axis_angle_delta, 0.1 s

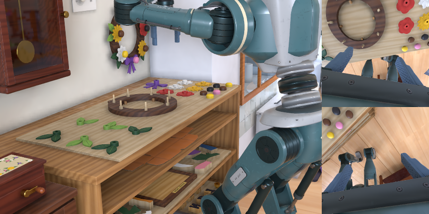R 329 -256 272, 0 0 -100, 0 -100 0, 110. L 452 150 265, 0 0 -100, 0 -100 0, 96. Base. Camera -933 1121 492, 80 -54 -28, -57 -82 -4

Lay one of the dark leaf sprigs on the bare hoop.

right position: 0.0 0.0 0.0
left position: -2.5 3.7 -1.9; rotation: 0.00 0.00 1.00 2.5; gripper: 5.6
